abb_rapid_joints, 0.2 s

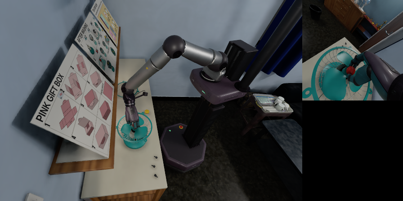R joints -2 68 -16 77 -114 -60 43, 580 42 182, 0 1 -100, 7 100 1, 24, tips 15 27 124, 23 66 125, 6 67 125, -10 42 56, -22 42 51. Torso joints 896. Base. Camera 730 540 957, -30 -62 -73, -93 37 8
MoveAbsJ [-2.2,67.8,-16.1,77.0,-114.4,-60.2,42.8], vmax, fine, tool0;
g_MoveTo 24.2;
Set_thumb [15.2,27.1,124.1];
Set_index [23.3,66.1,125.1];
Set_middle [6.2,66.6,125.0];
Set_ring [-9.7,42.4,56.1];
Set_little [-21.8,41.6,50.7];
Set_torso [896.0];
Set_base [0.0,0.0,0.0];

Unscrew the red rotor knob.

MoveAbsJ [-2.2,66.6,-15.9,79.1,-112.2,-58.1,44.0], vmax, fine, tool0;
g_MoveTo 25.0;
Set_thumb [15.2,25.1,124.1];
Set_index [23.4,67.7,125.1];
Set_middle [6.2,68.2,125.0];
Set_ring [-9.8,42.6,56.0];
Set_little [-21.4,41.7,50.6];
Set_base [-0.1,0.2,0.0];
